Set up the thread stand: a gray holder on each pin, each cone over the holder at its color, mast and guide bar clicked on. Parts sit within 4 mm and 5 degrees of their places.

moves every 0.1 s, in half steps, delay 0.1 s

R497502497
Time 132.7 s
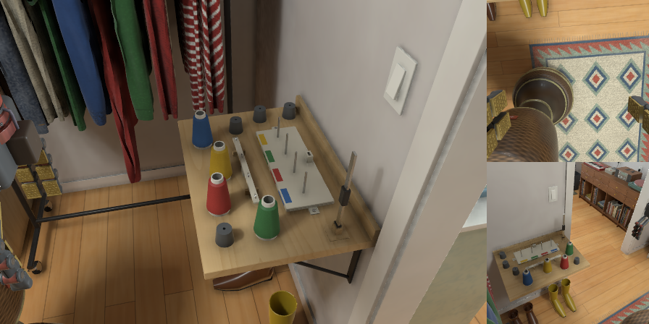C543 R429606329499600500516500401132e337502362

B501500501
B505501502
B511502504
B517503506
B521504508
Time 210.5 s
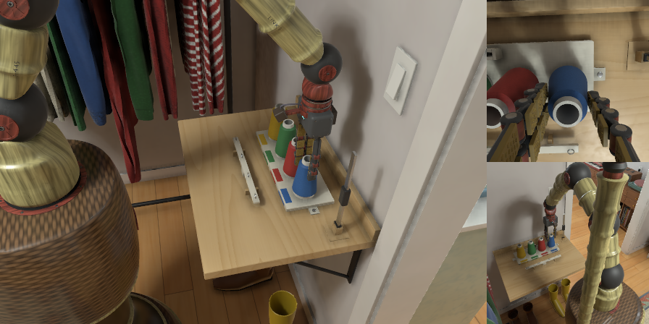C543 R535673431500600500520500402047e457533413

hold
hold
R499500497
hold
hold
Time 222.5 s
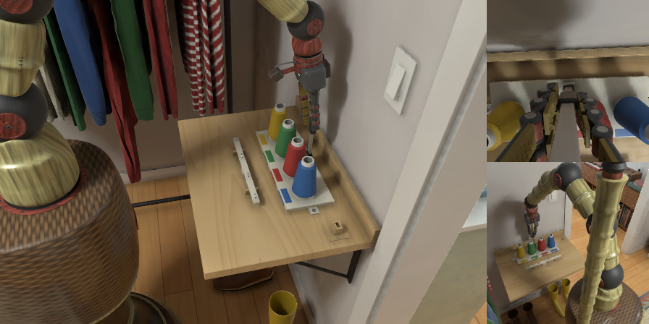C543 R542662463516599503520500402024e450530425

hold
hold
hold
R494496495
R481486493
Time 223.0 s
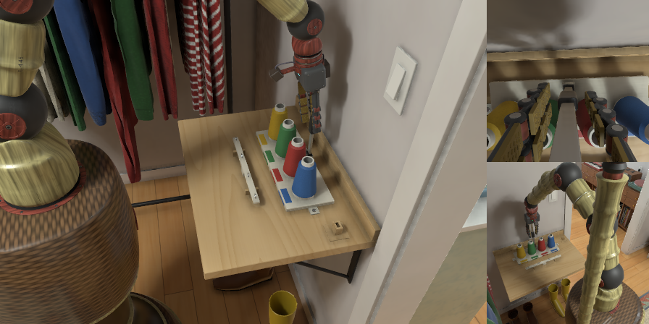C543 R542662463516599503520500402042e450530425

R465476489
R445470485
R436474485500496500500
R444488487499482502500
R458504490498470504500
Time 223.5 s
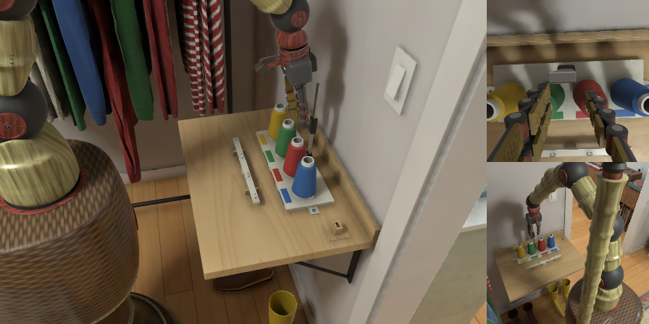C543 R530656461517598504522500403042e439522422

R464516491495462504500
R463522490495460504500
R454524490496462503500
R450524488496462503500
R450526488496462503500
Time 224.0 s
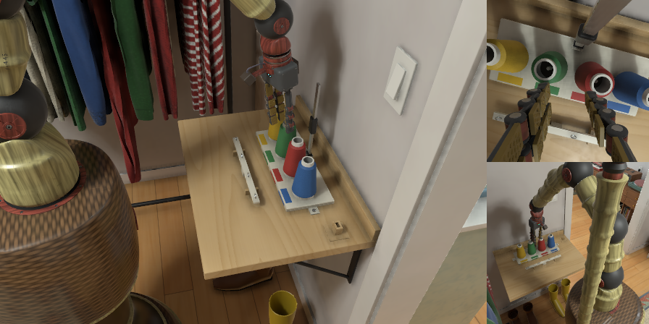C543 R519660459513599505554498416042e436521421

R454526490496462503500
R458526490496462503500
R461526489495460504500
R464526491495460504500
R466524492496462503500
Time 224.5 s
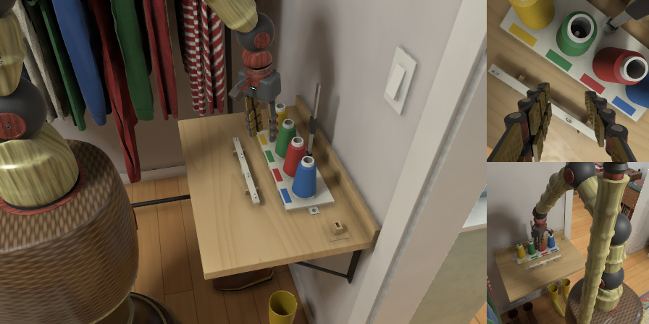C543 R508667457508600505580497441042e435521421

R469524491496462503500
R471522490496462503500
R475524492496462503500
R479522494496462503500
R481522493496462503500
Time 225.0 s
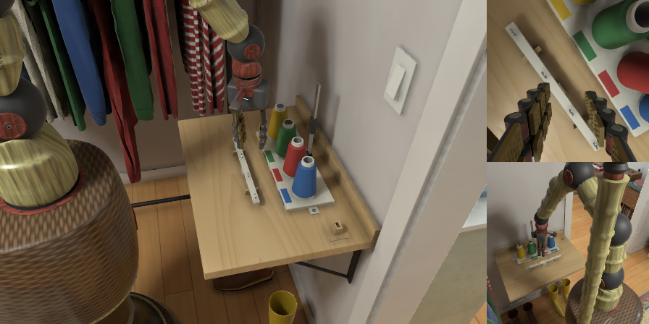C543 R500673456504600504596497472042e435523422

R483520494496462503500
R487520495496462503500
R491520495496462503500
R493520496496464503500
R496518495496470503500
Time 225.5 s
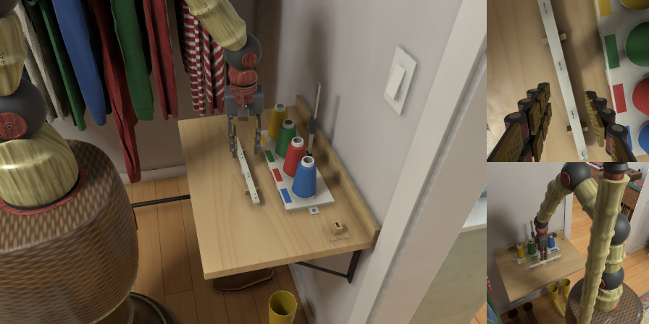C543 R497678455501600501600499507042e438525424

R497514496499482502500
R497512496500492500500
hold
hold
hold
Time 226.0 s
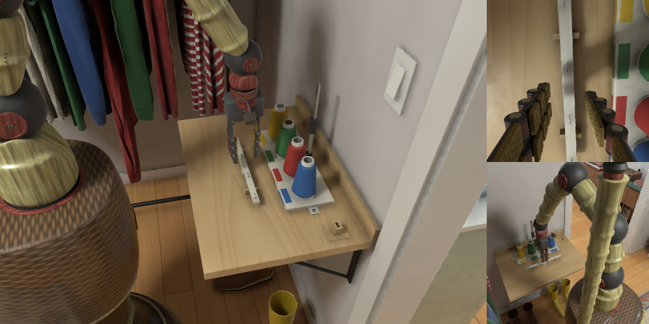C543 R497681455500600500598500520042e439527425

R500502496
hold
R500512496
R501526494
R500546491
R502558492
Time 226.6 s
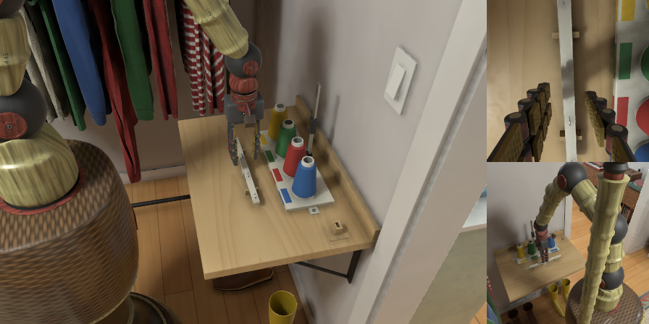C543 R497685454500600500598500519042e443530426

R500552496501498498500
R499534497
R497516496
hold
hold
